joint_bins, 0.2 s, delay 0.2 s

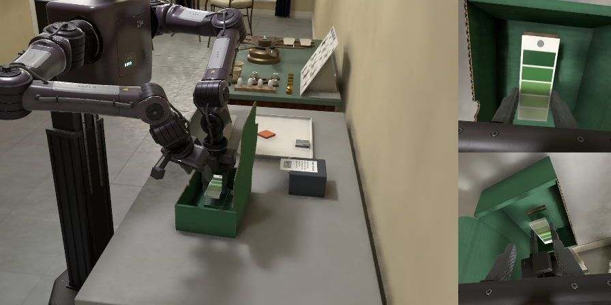R joints 78 76 -88 115 -55 18 52, 437 -200 950, 9 59 -81, -98 18 2, 54. L joints 93 -8 -117 77 -64 9 97, 435 -88 846, 0 0 -100, 98 19 0, 44. Torso joints 745. Base. Camera 911 -1202 1546, -33 84 -44, 93 37 2

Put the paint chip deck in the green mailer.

128 128 128 128 128 128 128 126 125 128 127 127 130 127 127 137 128 128 128 128
